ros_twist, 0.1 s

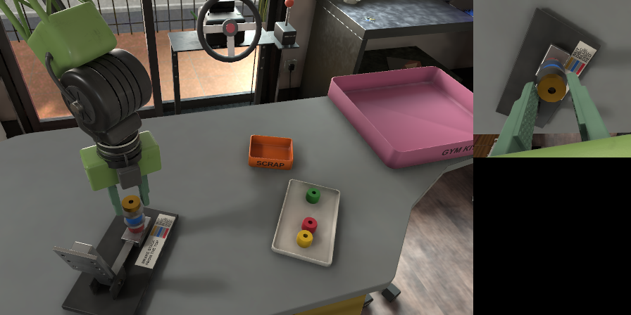R 949 -65 96, 0 0 -100, 54 84 0, 37. Base. Camera 1290 -365 613, -31 67 -67, 88 47 5

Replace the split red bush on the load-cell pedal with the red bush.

twist: {linear: {x: 0.000, y: 0.000, z: 0.000}, angular: {x: 0.00, y: 0.00, z: -1.55}}
gripper: {position: 0.037}
cmd_vel: {linear: {x: 0.000, y: 0.000}, angular: {z: 0.00}}
